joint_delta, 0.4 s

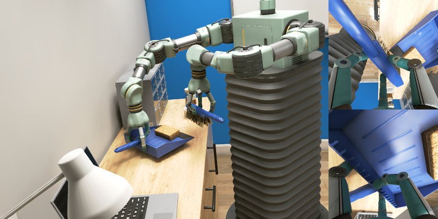R joints 85 32 -110 67 -101 75 67, 592 -247 849, -1 9 -100, -56 82 8, 71, tips 0 -58 147, -12 -7 115, -52 25 146. L joints 88 5 -92 107 -125 101 58, 389 -79 975, 1 -8 -100, 98 -21 2, 59, tips 0 23 147, 36 -25 147, -39 -23 147. Torso joints 412. Camera 1325 1053 1542, -52 -78 -35, -80 59 -13

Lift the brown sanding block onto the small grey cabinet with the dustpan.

R510486490499508519381501t500503500i494497491m505503500 L520653458490562441202485t500485494i497512498m502511499
